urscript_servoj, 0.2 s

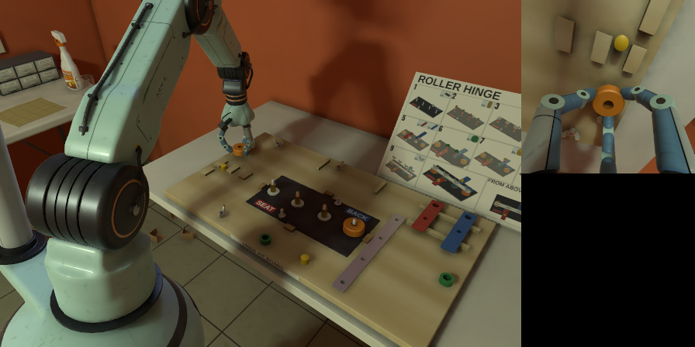R joints -24 47 80 -4 47 -49, 526 244 56, 0 0 -100, 24 97 0, 41, tips 0 -28 146, 25 14 146, -24 15 146. Torso joints 279. Base. Camera -188 -453 650, 62 54 -57, 64 -77 -4
servoj([-0.4201, 0.8119, 1.3927, -0.0775, 0.8129, -0.8575])
rq_move(181)
set_thumb([0.000, -0.028, 0.146])
set_index([0.025, 0.014, 0.146])
set_middle([-0.024, 0.015, 0.146])
set_torso([0.279])
set_base([0.000, 0.000, 0.0000])

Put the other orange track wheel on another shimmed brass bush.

servoj([-0.4093, 0.7307, 1.4358, -0.0727, 0.8519, -0.8733])
rq_move(208)
set_thumb([0.000, -0.015, 0.142])
set_index([0.010, 0.006, 0.139])
set_middle([-0.009, 0.005, 0.139])
